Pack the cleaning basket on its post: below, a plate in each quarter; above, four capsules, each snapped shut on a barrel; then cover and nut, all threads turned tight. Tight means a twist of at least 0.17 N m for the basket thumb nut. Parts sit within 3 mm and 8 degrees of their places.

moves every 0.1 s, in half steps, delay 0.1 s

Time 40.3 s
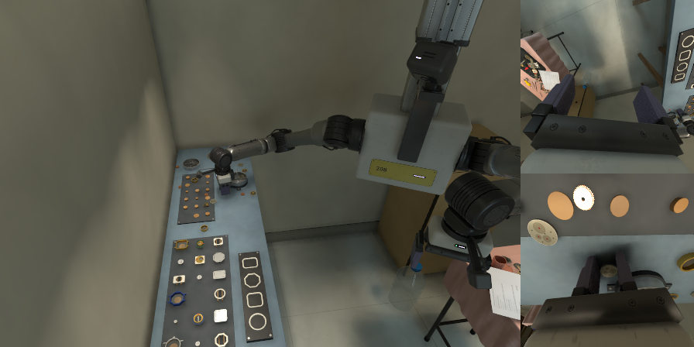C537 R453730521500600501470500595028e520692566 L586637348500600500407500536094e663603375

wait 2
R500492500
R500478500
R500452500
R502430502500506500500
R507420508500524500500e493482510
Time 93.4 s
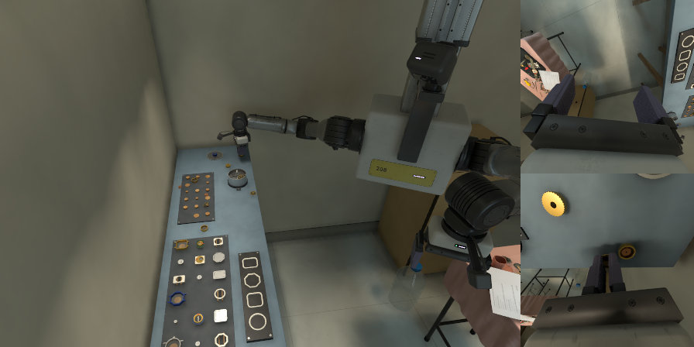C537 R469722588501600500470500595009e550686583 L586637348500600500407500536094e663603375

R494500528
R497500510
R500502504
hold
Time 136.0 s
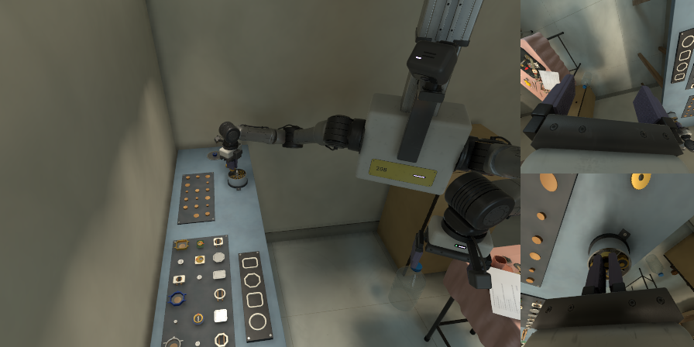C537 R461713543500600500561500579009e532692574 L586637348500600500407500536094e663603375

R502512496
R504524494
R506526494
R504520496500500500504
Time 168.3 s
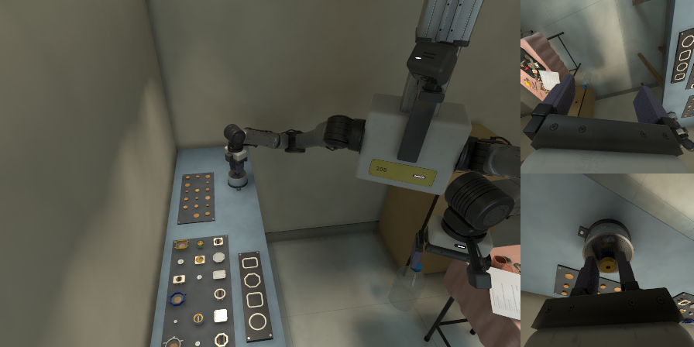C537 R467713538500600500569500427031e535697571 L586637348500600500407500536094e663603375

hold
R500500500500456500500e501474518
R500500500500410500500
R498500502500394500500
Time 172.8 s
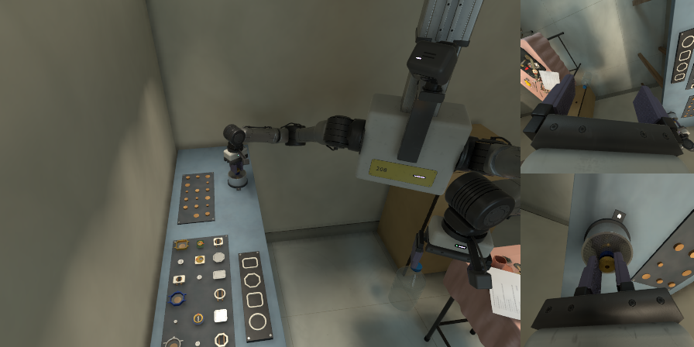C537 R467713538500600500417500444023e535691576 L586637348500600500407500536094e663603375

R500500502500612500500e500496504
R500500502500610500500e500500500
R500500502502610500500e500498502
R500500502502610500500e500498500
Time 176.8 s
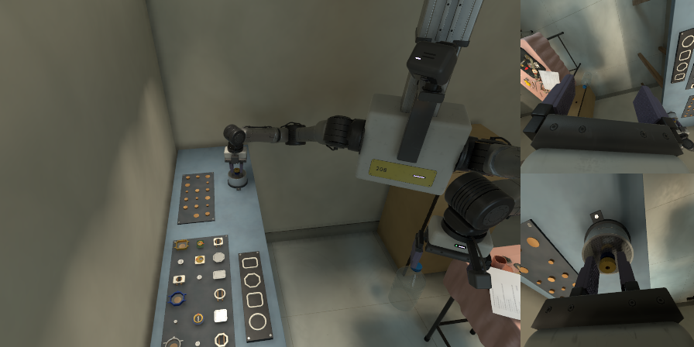C537 R467714538500600500600500507031e535689577 L586637348500600500407500536094e663603375

R500498500500398500500
R500498500500396500500e498492504
R500500500500396500500e500504498
R500502500500398500500e500508496
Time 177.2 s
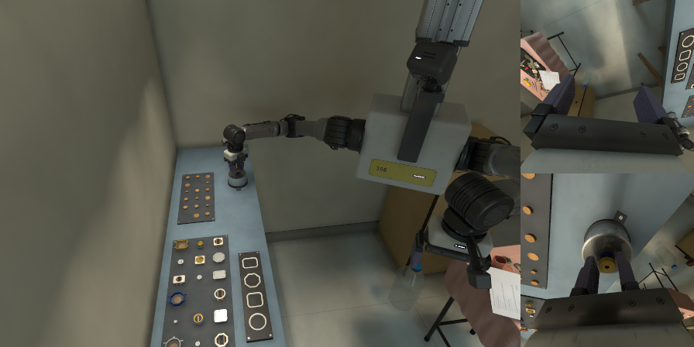C537 R467713538500600500557500582031e535682581 L586637348500600500407500536094e663603375

R500500500500396500500
R500500500500396498500e500500500
R500500500500396498500e498500500
R500500498500398500500e500506498
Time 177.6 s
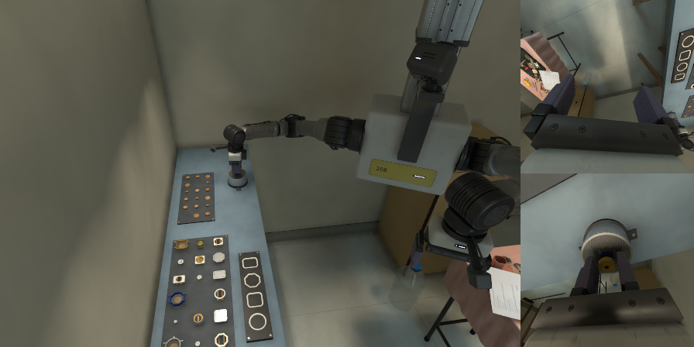C537 R467713538500600500483500598031e535682581 L586637348500600500407500536094e663603375

R500500500500396500500e500498500
R500500500500396500500e500506496
R500500500500396500500
R500500500500396500500e500498502
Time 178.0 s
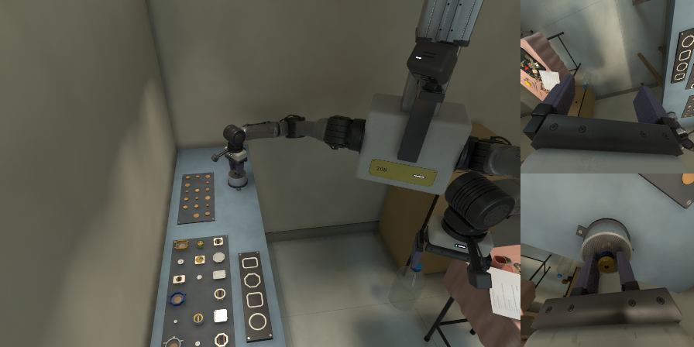C537 R467713538500600500424500565031e535682580 L586637348500600500407500536094e663603375

R500500502500396500500e502502500
R500500500500398500500e502506498
R500500498500396500500e500500500
R500500500500396500500e500504498
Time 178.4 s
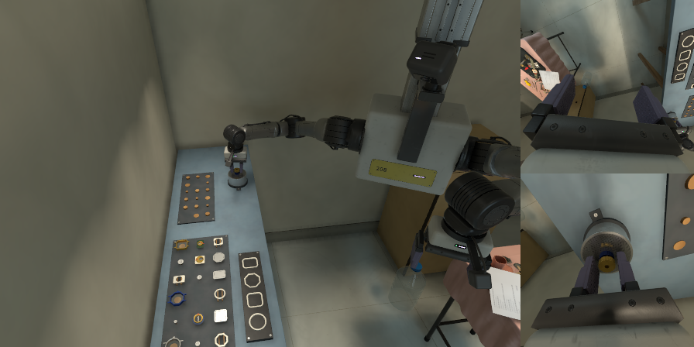C537 R467713538500600500401500483031e535682581 L586637348500600500407500536094e663603375

R500500500500396500500e502502500
R500500500500396500500e500494502
R500500500500396500500e500498500
R500500500500398498500e500500500
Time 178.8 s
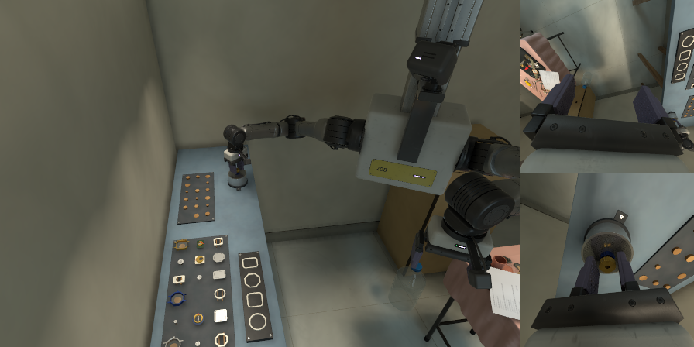C537 R467714538500600500435500424031e535682581 L586637348500600500407500536094e663603375

R500500500500396498500e498504498
R500500500500400500482
R500500500498422500500
R500498500500448500500
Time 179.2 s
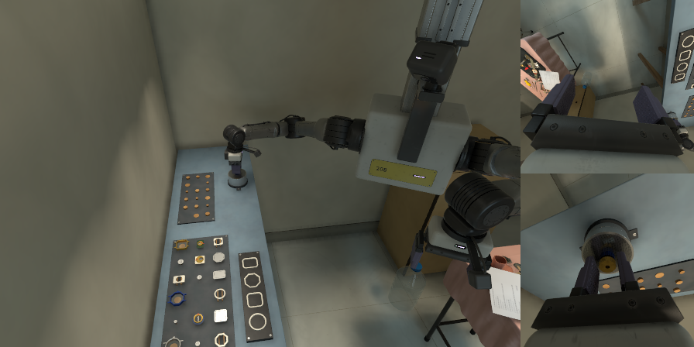C537 R467714538500600500514500401031e535680582 L586637348500600500407500536094e663603375

R500500500500474500500
hold
hold
hold
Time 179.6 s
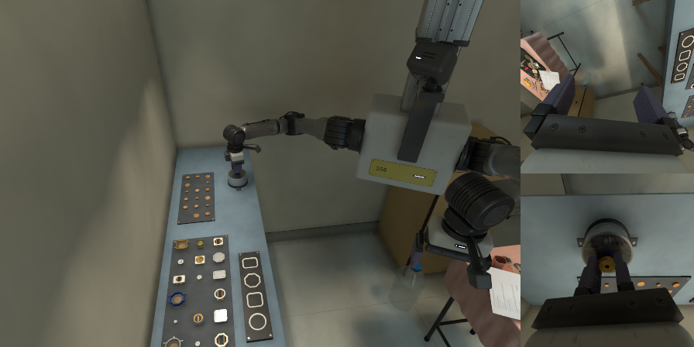C537 R467713538500600500530500405024e534678582 L586637348500600500407500536094e663603375

hold
R500500502500544500500e503524490
R500500502500588500500
R500500502500606500500
R500500500500604500500
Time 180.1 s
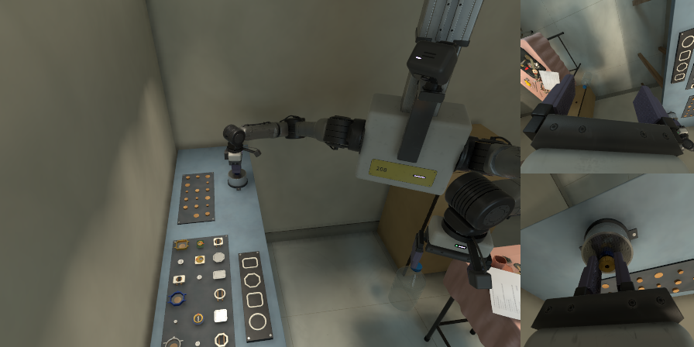C537 R467713538500600500488500401024e535683580 L586637348500600500407500536094e663603375

R500500500500604500500
R500500500500604500500
R500500500502606500500e501520488
R500500500502606500500e500500500
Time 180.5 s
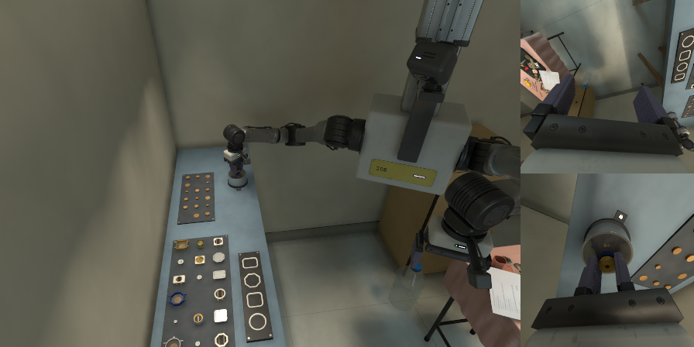C537 R467713538500600500421500439024e535691576 L586637348500600500407500536094e663603375

R500500500500604500500e500500500
R500500500500604500500e500502500
R500500500500604500500e500506498
R500500500500604500500e500498502
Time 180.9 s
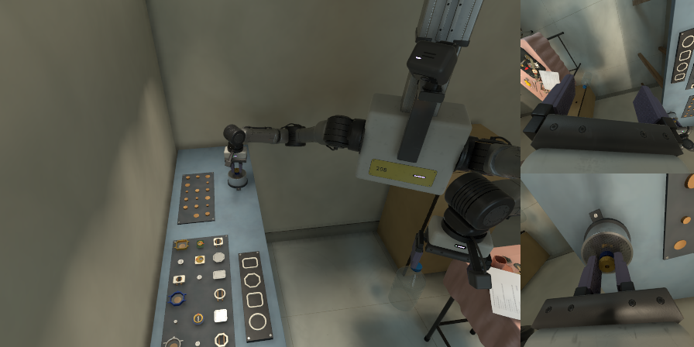C537 R467713538500600500401500513024e535691576 L586637348500600500407500536094e663603375

R500500500500606500500e500498500
R500500500500604500500e500498500
R500500500500606500500e500494504
R498500500500606500500e498500500
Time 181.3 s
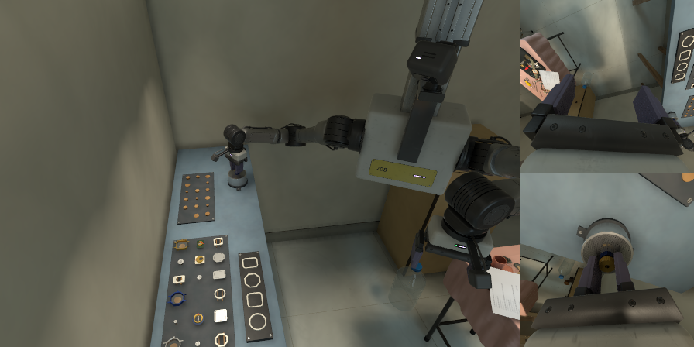C537 R467713538500600500440500580024e535691576 L586637348500600500407500536094e663603375

R498500500500604500500e500504498
R498500500502604500500e500506496
R498500502502604500500e500498502
R498500502500606500500e500498502
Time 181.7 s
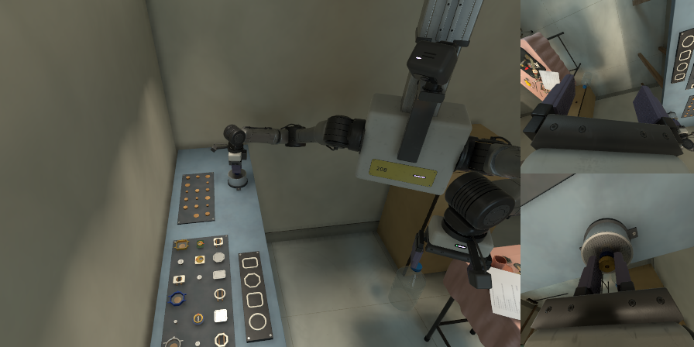C537 R467713538500600500515500599024e535692575 L586637348500600500407500536094e663603375

R498500502500606500500e500498502
R498500502502606500500e500506496
R498500502502604500500e500504498
R500500502500602500500e500498500
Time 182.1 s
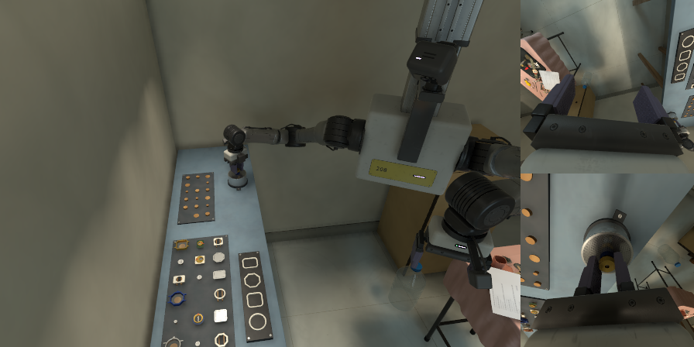C537 R467714538500600500581500559024e535692575 L586637348500600500407500536094e663603375

R500500502500586500500e500494504
R500500502502564500510
R500500502502536500507
R500500500500516500500
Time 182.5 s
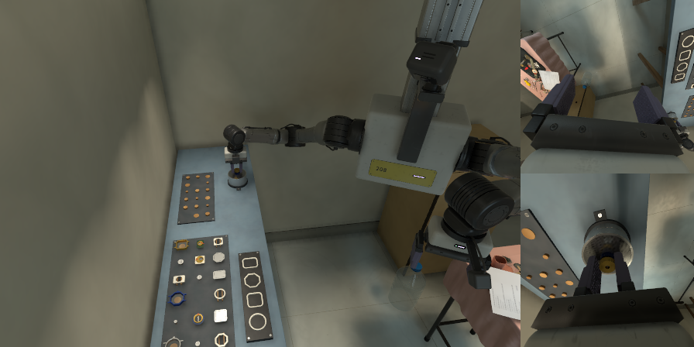C537 R467714538500600501600500507024e535692575 L586637348500600500407500536094e663603375

hold
hold
hold
hold
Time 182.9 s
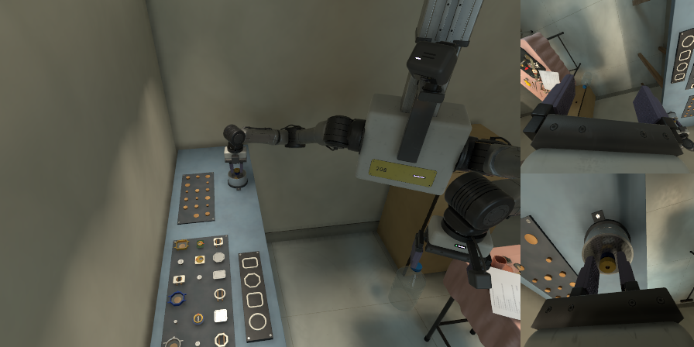C537 R467714538500600500600500503031e535693575 L586637348500600500407500536094e663603375

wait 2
R500500500500454500500
R500500500500408500500
R500498500500392500500e500452528
R500498500498392500500
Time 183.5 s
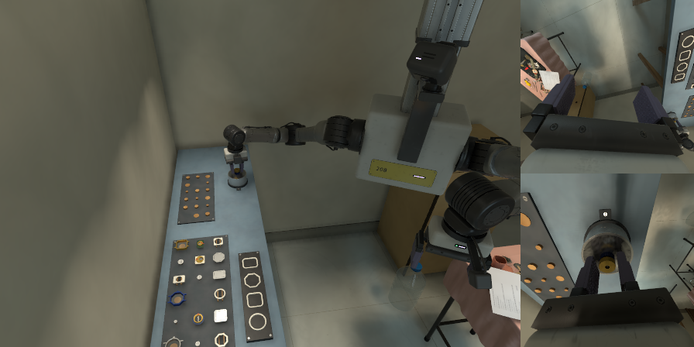C537 R467714538500600501593500536031e535689577 L586637348500600500407500536094e663603375

R500500500498392500500
R500500500500396500482e500492504
R500500500500420500500
R500500498500448500500
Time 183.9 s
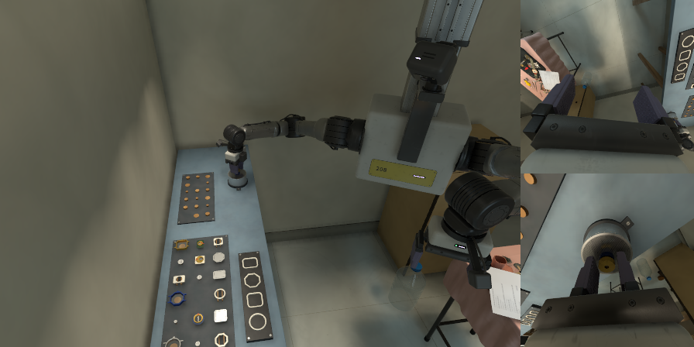C537 R467713538500600500531500595031e535682581 L586637348500600500407500536094e663603375

R500500500500474500500
hold
hold
hold
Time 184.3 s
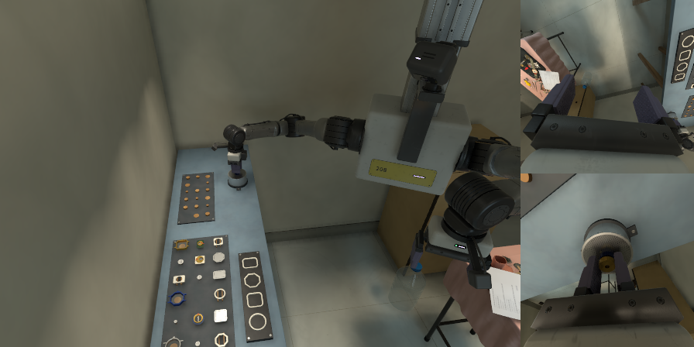C537 R467713538500600500515500599023e535681581 L586637348500600500407500536094e663603375

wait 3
R500500502
hold
hold
R500500502500538500500
R500500502500572500500
R500500502500554500500
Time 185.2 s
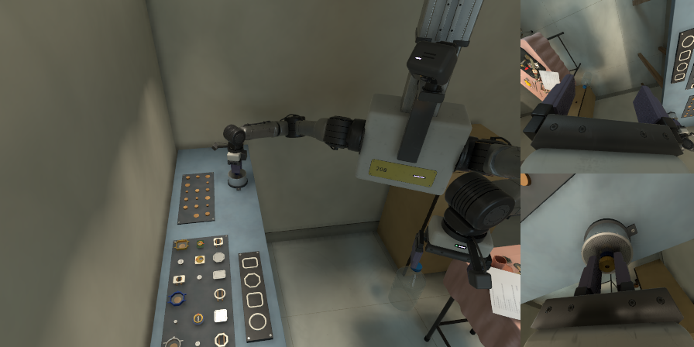C537 R467713538500600500525500597023e535682581 L586637348500600500407500536094e663603375

R500500502500520500500
hold
hold
R500500502500518500500
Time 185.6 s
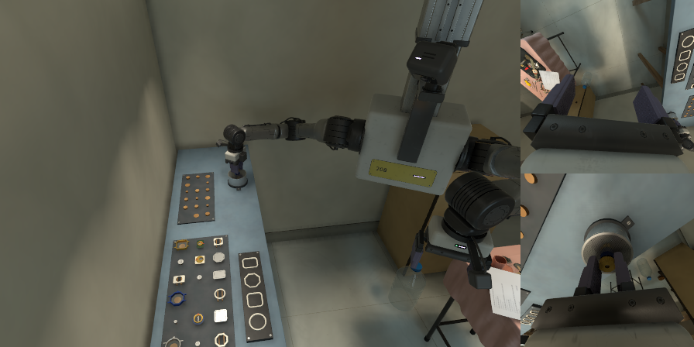C537 R467713538500600500547500588024e535685579 L586637348500600500407500536094e663603375

R500500502502534500500
R500500502502526500500
R502500502
hold
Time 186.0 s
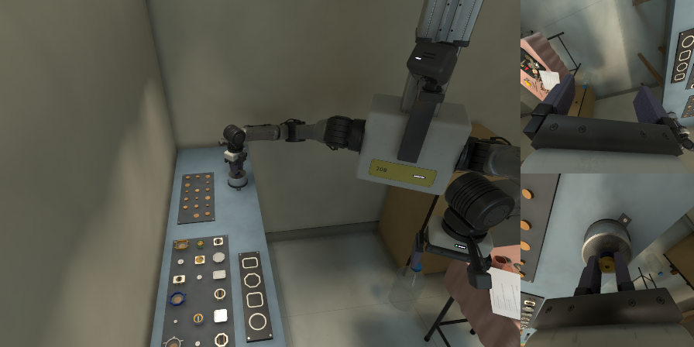C537 R467713538500600500561500580023e535686578 L586637348500600500407500536094e663603375

hold
R502500502500542500500
R502500502500582500500
R500502502500586500500e501530482
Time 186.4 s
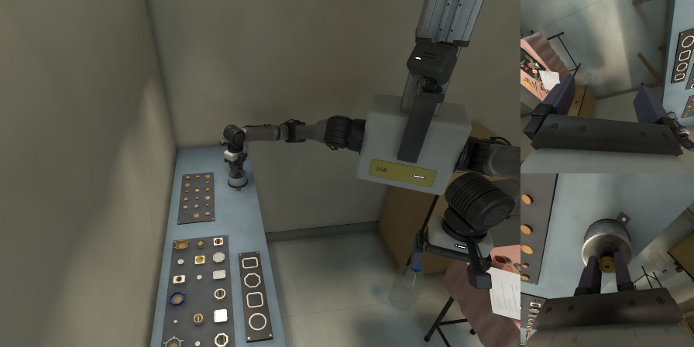C537 R467713538500600500576500565024e535690576 L586637348500600500407500536094e663603375

R500502502500568500500e500500500
R502502502500540500500
hold
hold
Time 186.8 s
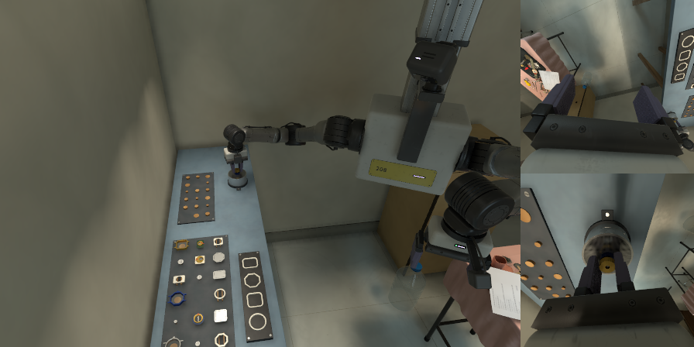C537 R467713538500600500595500530024e535690576 L586637348500600500407500536094e663603375

R502500500500510500500
R502500500500518500500
R502500500500514500500
R500500500500508498500
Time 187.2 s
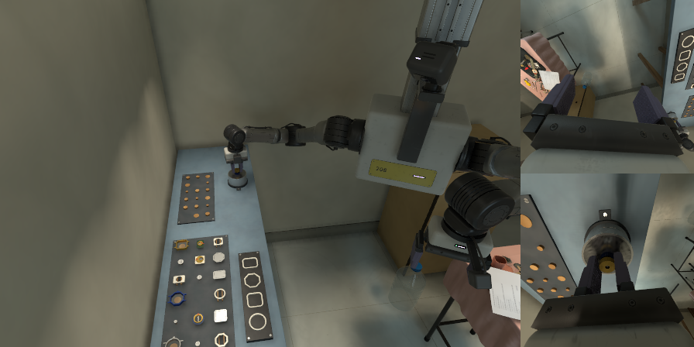C537 R467713538500600500597500523023e536691576 L586637348500600500407500536094e663603375

hold
R502500500500502500500
hold
hold
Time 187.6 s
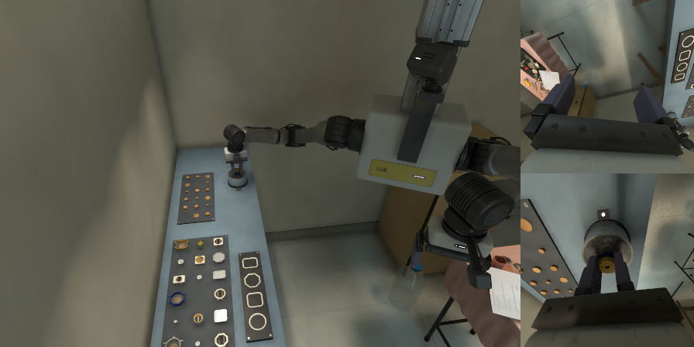C537 R467713538500600500598500520023e535692575 L586637348500600500407500536094e663603375

R500500500500500500510
Re500492504
hold
hold
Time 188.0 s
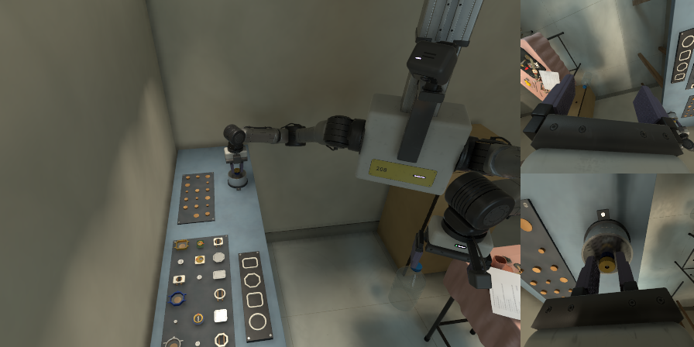C537 R467713538500600500598500520033e535691576 L586637348500600500407500536094e663603375

R500500500
hold
hold
R500492500
R500480500500498500527
